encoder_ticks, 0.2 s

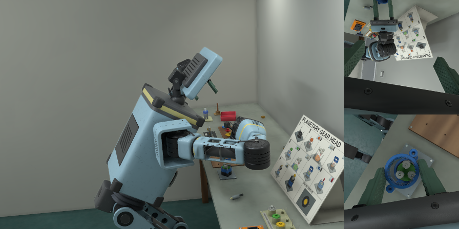R joints 122 48 -88 130 -66 69 -46, 333 -90 897, -29 44 -85, 83 55 -1, 51. L joints 117 59 -26 137 119 -81 12, 325 152 1153, 29 -73 -62, 95 29 11, 110. Torso joints 330. Base. Camera -234 -1737 1645, 18 94 -29, 97 -22 -8
3439,2597,1050,3527,1295,2830,1530,51,3375,2716,1754,3603,3396,1130,2187,110,330,0,0,2048

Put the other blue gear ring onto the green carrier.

3433,2590,1048,3517,1291,2831,1519,41,3376,2716,1754,3603,3396,1130,2187,110,330,0,0,2048
